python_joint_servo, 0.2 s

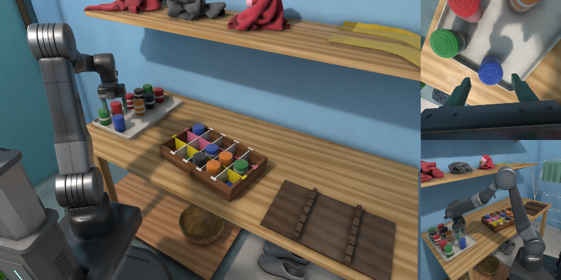R joints -24 30 83 0 68 4, 530 137 117, 0 0 -100, 35 -94 0, 74. Torso joints 322. Base. Camera -441 -540 768, 78 19 -60, 24 -97 1
arm.servo_j([-0.419, 0.518, 1.442, -0.002, 1.179, 0.062])
arm.gripper.move(0.074)
torso.move(0.322)
base.move(0.000, 0.000, 0.000)

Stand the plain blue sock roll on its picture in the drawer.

arm.servo_j([-0.418, 0.520, 1.445, -0.001, 1.176, 0.060])
